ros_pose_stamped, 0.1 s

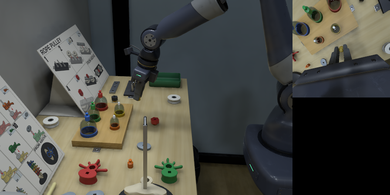R 540 -132 115, 25 -8 -97, -25 -97 1, 16. Base. Camera 424 756 558, 9 -89 -45, -100 -10 0
pose: {position: {x: 0.5399, y: -0.1315, z: 0.1149}, orientation: {x: 0.983, y: -0.126, z: 0.129, w: 0.022}}
gripper: {position: 0.0159}
base: {forward: 0.0000, left: 0.0000, turn_left: 0.000}

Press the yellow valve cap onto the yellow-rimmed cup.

pose: {position: {x: 0.5837, y: -0.1393, z: 0.1152}, orientation: {x: 0.983, y: -0.122, z: 0.133, w: 0.020}}
gripper: {position: 0.0077}
base: {forward: 0.0001, left: 0.0000, turn_left: 0.000}
